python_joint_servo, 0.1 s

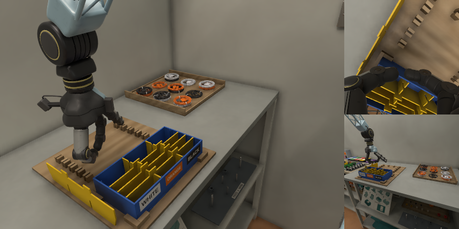R joints -38 37 -19 104 17 39 62, 671 260 966, 3 -1 -100, 62 -79 3, 9, tips 0 -17 158, 30 125 157, 0 15 160, -30 125 157. Torso joints 549. Base. Camera 180 476 1339, 62 -62 -49, -73 -68 -5
arm.servo_j([-0.667, 0.651, -0.339, 1.820, 0.292, 0.689, 1.077])
arm.gripper.move(0.009)
arm.move_thumb(0.000, -0.017, 0.158)
arm.move_index(0.030, 0.125, 0.157)
arm.move_middle(0.000, 0.015, 0.160)
arm.move_ring(-0.030, 0.125, 0.157)
torso.move(0.549)
base.move(0.000, 0.000, 0.000)

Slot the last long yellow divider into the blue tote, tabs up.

arm.servo_j([-0.712, 0.686, -0.383, 1.767, 0.332, 0.734, 1.243])
arm.gripper.move(0.010)
arm.move_ring(-0.030, 0.124, 0.158)
